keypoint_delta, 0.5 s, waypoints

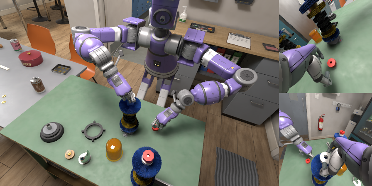R -2 510 491, 35 92 18, 48 0 -88, 22, tips 16 21 106, 17 72 108, 6 45 62, -10 43 56. L 174 727 488, 0 100 0, 87 0 50, 31, tips 16 -15 108, 16 -79 109, 6 -43 74, -10 -40 66. Base. Camera 776, 5 70 71, 100 -8 0

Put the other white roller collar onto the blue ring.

R499504499508501484492501511t501510498i501490497m500500500r500500500 L500500499504500504496500499t500500499m500500500r500500500 B500500500
